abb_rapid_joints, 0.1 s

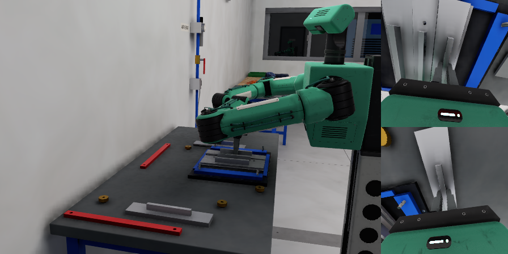R joints 75 55 -87 113 78 -85 61, 523 -263 879, 1 0 -100, -4 -100 0, 12. L joints 75 12 -89 113 74 -94 100, 415 -54 900, 3 0 -100, -1 -100 0, 12. Torso joints 629. Base. Camera 251 1453 1356, 23 -95 -23, -97 -24 1
T_ROB_R: MoveAbsJ [74.8,54.9,-86.7,113.3,77.7,-84.7,61.0], vmax, fine, tool0;
T_ROB_R: g_MoveTo 11.8;
T_ROB_L: MoveAbsJ [75.2,12.0,-88.7,113.0,74.3,-94.3,99.9], vmax, fine, tool0;
T_ROB_L: g_MoveTo 11.8;
Set_torso [629.4];
Set_base [0.0,0.0,0.0];

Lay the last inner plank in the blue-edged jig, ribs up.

T_ROB_R: MoveAbsJ [74.8,55.0,-86.7,113.3,77.6,-84.6,61.0], vmax, fine, tool0;
T_ROB_R: g_MoveTo 0.0;
T_ROB_L: MoveAbsJ [74.9,12.1,-88.5,112.5,75.2,-94.2,99.2], vmax, fine, tool0;
T_ROB_L: g_MoveTo 0.0;
